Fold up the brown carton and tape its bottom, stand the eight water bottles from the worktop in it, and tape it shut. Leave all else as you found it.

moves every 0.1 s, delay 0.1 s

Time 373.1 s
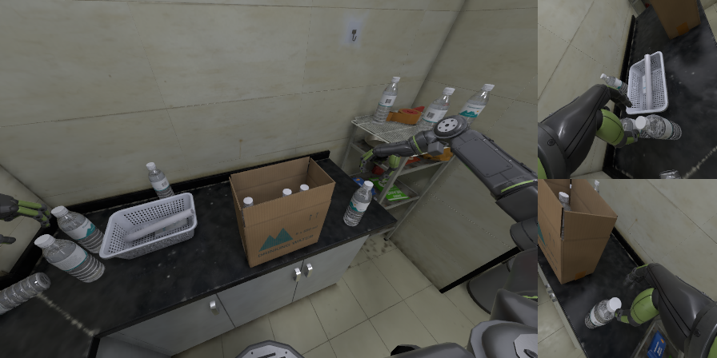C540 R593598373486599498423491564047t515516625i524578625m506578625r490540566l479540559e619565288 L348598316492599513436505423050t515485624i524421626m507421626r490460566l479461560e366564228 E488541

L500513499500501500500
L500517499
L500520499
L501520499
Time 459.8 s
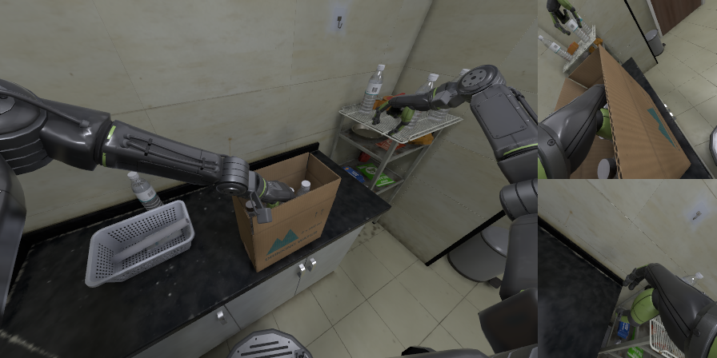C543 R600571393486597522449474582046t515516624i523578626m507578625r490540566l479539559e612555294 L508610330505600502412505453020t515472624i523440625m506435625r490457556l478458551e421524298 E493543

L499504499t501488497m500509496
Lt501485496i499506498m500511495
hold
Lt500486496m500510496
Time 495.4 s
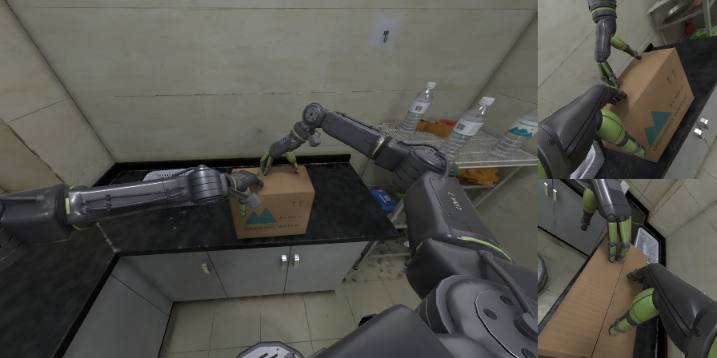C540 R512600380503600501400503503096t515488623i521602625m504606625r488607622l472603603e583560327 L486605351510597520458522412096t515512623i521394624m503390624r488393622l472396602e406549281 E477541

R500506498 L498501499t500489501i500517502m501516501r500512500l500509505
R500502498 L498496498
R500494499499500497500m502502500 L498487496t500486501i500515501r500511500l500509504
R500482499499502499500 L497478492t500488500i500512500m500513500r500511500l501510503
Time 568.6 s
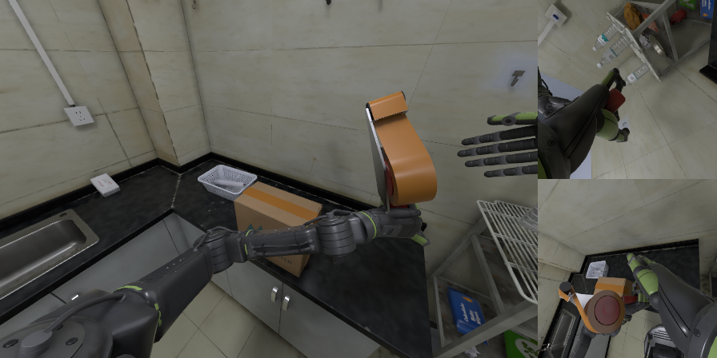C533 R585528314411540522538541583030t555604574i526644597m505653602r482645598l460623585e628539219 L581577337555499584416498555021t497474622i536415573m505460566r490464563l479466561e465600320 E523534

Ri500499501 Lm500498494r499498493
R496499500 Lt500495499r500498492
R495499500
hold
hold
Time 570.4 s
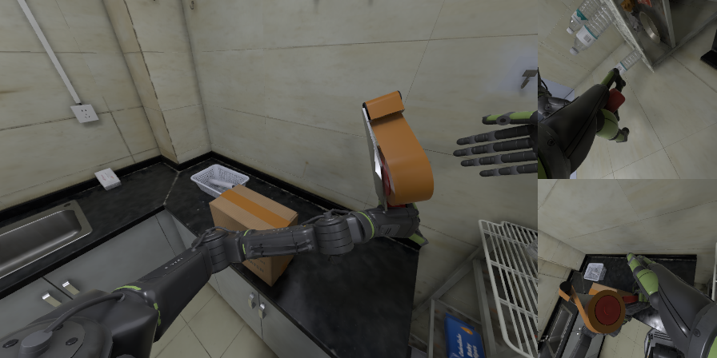C533 R582529314411540522538541583030t555604574i526644597m505653602r482645598l460623585e626539218 L579577337554499584416498554020t497473621i536415573m505460565r490464562l479466561e461600320 E523534

hold
R506502501500501501500
hold
hold
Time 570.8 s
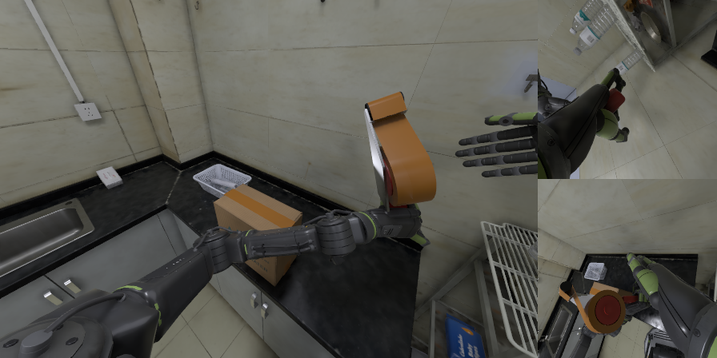C533 R585529315411539522539541583030t555604574i526644597m505653602r482645598l460623585e629539219 L582577337555499584416498555020t497473621i536415573m505460565r490464562l479466561e466600320 E523534

hold
hold
hold
R498499499t501500500
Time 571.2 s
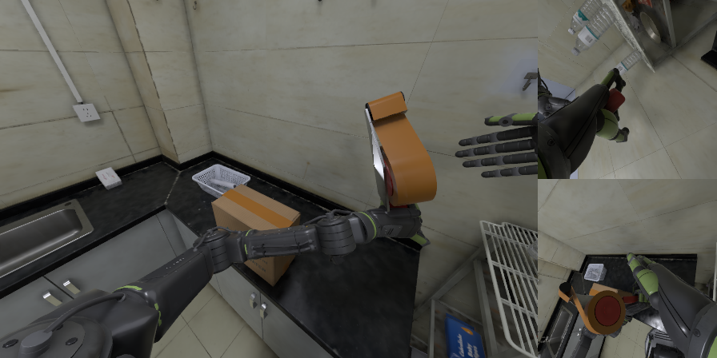C533 R584529315411539522539541583030t555604574i526644597m505653602r482645598l460623585e628539219 L581577337554499584416498554020t497473621i536415573m505460565r490464562l479466561e465600320 E523534

Rt514491503i499498502m500499501
Rt529464517i497494506m500495504r501498501
Rt522430532i496490508m500489505r503493504l503501500
Rt487405537i496489507m499484504r504492504l506501499
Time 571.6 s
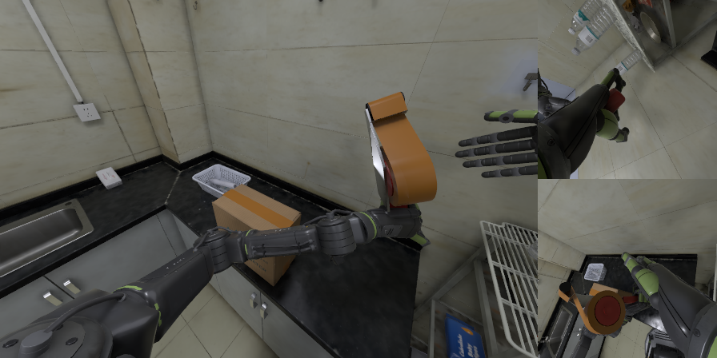C533 R584529315411539522539541583047t578582585i524639601m505649605r483643599l460623585e628539219 L581577337555499584416498555020t497473621i536415573m505460565r490464562l479466561e465600320 E523534

Rt443402519m499487502r504493503l508501499
Rt440430499m500493500r502496502
Rt460463489m500495500r501495502
Rt482486491l501502498
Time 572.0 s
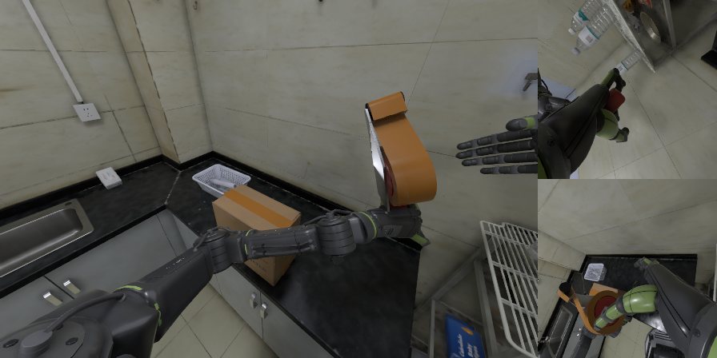C533 R584529315411539522539541583096t527472613i521630607m504633608r487634603l468624585e628539219 L581577337555499584416498555020t497473621i536415573m505460565r490464562l479466561e465600320 E523534

E498500
Rt495499498 E483497
Rt499499499 E454493
E419487
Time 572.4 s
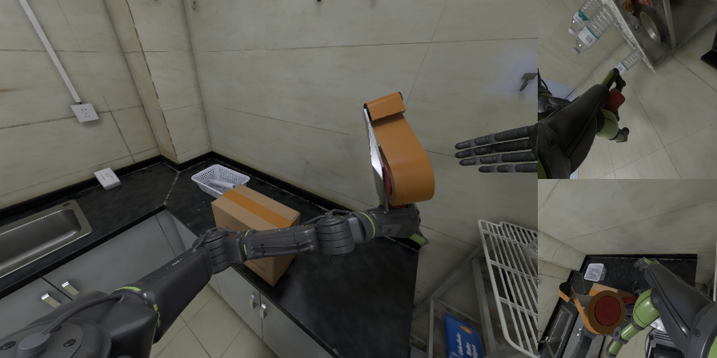C533 R581529318410539519536541584096t515464607i521630607m504631608r488631605l469625583e628539223 L577577340551499586414498551020t497473621i536415573m505460565r490464562l479466561e462600319 E521533

E389483
L499498499 E371480
E368479
E382481
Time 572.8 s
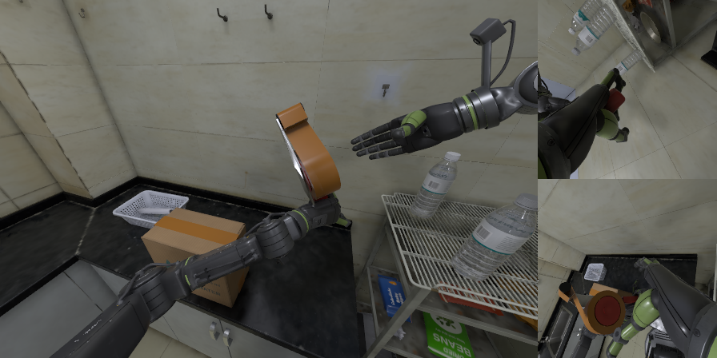C529 R533530344411539477494541591096t515463606i521630607m504630608r488631605l469625583e618541281 L520579363508499600400498508020t497473621i536415573m505460565r490464562l479466561e426602292 E494529

E410486
E446491
hold
hold
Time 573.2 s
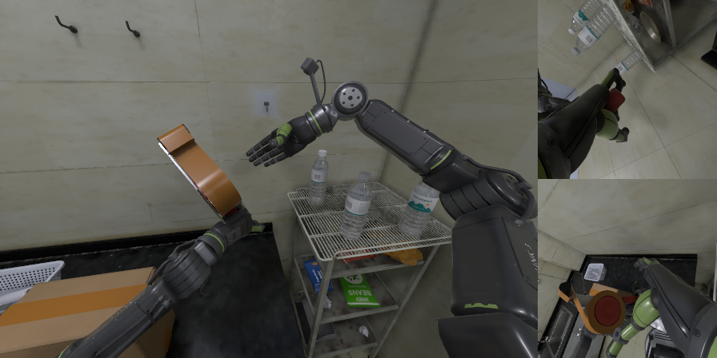C526 R489532348425539446462541583096t515463606i521630607m504630608r488631605l469625583e590542320 L469580360471499596404498471020t497473621i536415573m505460565r490464562l479466561e408603260 E473526

hold
hold
hold
hold
R497500495t500505505i500495505m500495505r500494505l501496505
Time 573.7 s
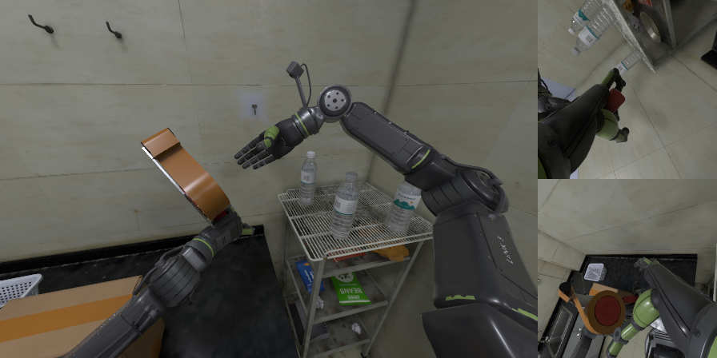C525 R486532348427539445460541582096t515463606i521630607m504631608r488631605l469625583e589542322 L467580360469499595405498469019t497471621i536415573m505460565r490465562l479466561e407603259 E472526

R494502490501498501500
R490504484501497501500i500495504m500495504l501496504
R488506480502496501500t500502501m500498500
R485507478502496502500t500510505i500493503m500496501
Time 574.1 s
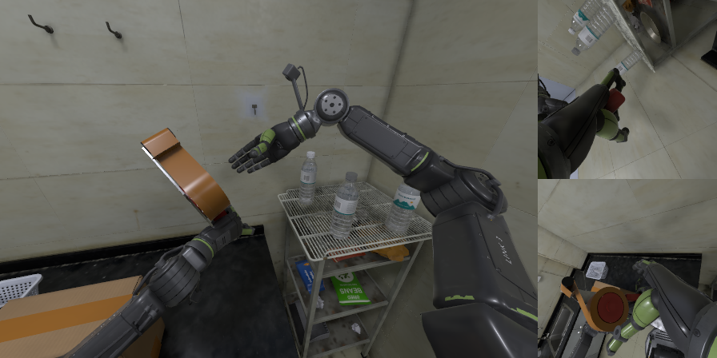C525 R483534342428539443456539581096t515468611i521624612m504625613r488625609l470620589e589543322 L467580360469499595405498469019t497471621i536415573m505460565r490465562l479466561e407603259 E472526

R485507479502496502500t500502501i500499500m500499500
R486506481t500506503i500496502m500497501
R486506484t500513507i500493504m500495502
R487506486t500517508i499490504m500494502
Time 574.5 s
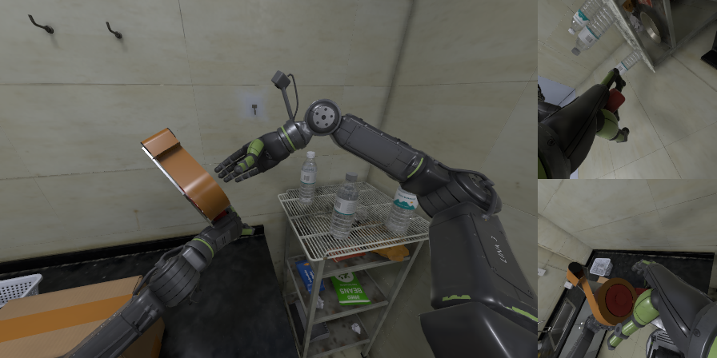C525 R477537335430539441453537580096t515478616i521618615m504621614r488625610l470620588e587544323 L467580360469499595405498469019t497471621i536415573m505460565r490465562l479466561e407603259 E472526

R488506487t500491495i500506497m500504499
R488506488t500485493
R489505489t500486493m500505499
R492503491i500502499e496496501
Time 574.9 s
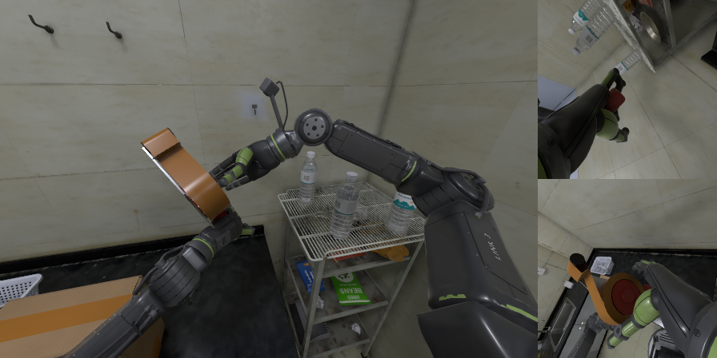C525 R472540331430539441453537580096t515471613i521624612m504624613r488625610l470620588e585543324 L467580360469499595405498469019t497471621i536415573m505460565r490465562l479466561e407603259 E472526

R494502494
R497500496
hold
hold
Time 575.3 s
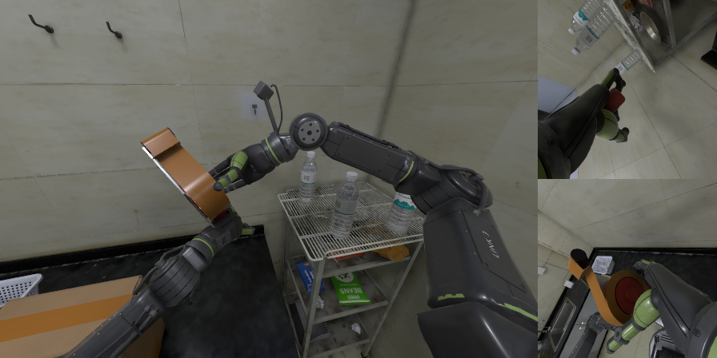C525 R470541330430539441453537580096t515469612i521624612m504624614r488625610l470620588e585542324 L467580360469499595405498469020t497472621i536415573m505460565r490464562l479466561e407603259 E472526

hold
hold
hold
hold
R500499498
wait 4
Rt500505503i500496504m500495504r500495504l501500501
hold
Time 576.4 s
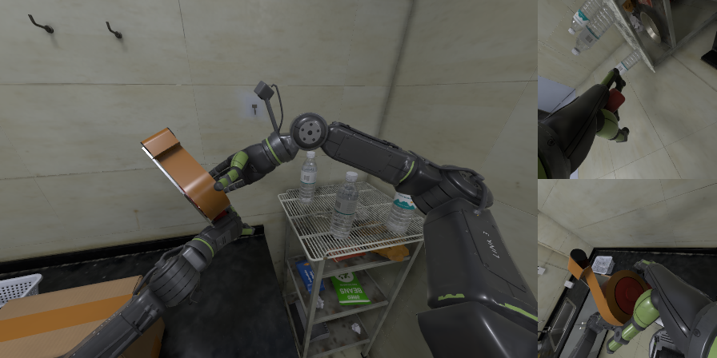C525 R470541330429539441453537580096t515469612i521624612m504624614r488625610l470620588e585542324 L467580360469499595405498469020t497473621i536415573m505460565r490464562l479466561e407603259 E472526

Ri500494504m500494504r500495504l501498502
Ri500493505m500494504r500495504l501496504
Rt500501501i500494504m500495504r500495504l501496504
Rt500502501i500494504m500495503r500494504l500497503
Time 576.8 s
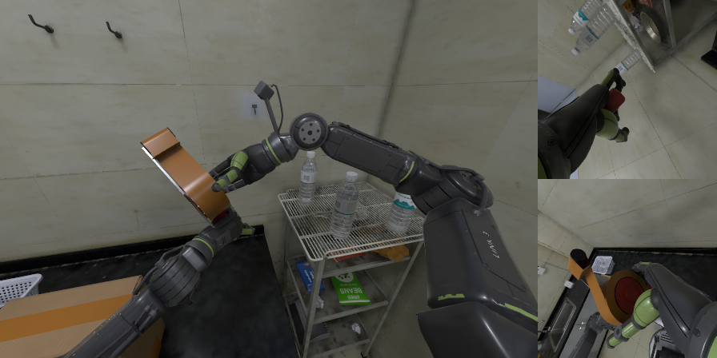C525 R470541330429539441453537580096t515475615i521616618m504616620r488618616l472618592e585542324 L467580360469499595405498469020t497472621i536415573m505460565r490464562l479466561e407603259 E472526

Rt500503502i500492504m500494503r500493504l500496504
Rt500504502i500498501m500494503r500493503l500495504
Rt500504503m500495503r500494503l500495504
Rt500504502m500495502r500495502l500495503
